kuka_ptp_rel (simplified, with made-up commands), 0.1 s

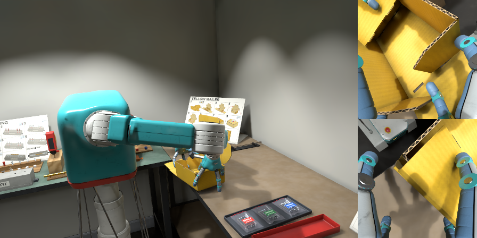R joints 74 48 -87 101 92 -56 51, 430 -122 888, -5 30 -95, 97 23 2, 126, tips 0 -74 122, 72 0 123, 0 72 123, -73 0 123. L joints 30 45 -45 101 92 -52 37, 413 109 872, 4 -79 -62, -100 -6 0, 126, tips 0 70 120, 99 0 106, 0 -75 121, -28 0 124. Torso joints 492. Base. Camera 27 -1158 1461, 26 93 -26, 95 -29 -8

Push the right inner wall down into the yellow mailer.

R: PTP_REL {A1 -1.58, A2 1.59, A3 1.87, A4 0.13, A5 2.79, A6 0.97, A7 -5.08}
R: SET_middle({middle_x 0.0, middle_y -1.0, middle_z 0.8})
L: GRIP(116.7)
L: SET_ring({ring_x 1.0, ring_y 0.0, ring_z -0.3})
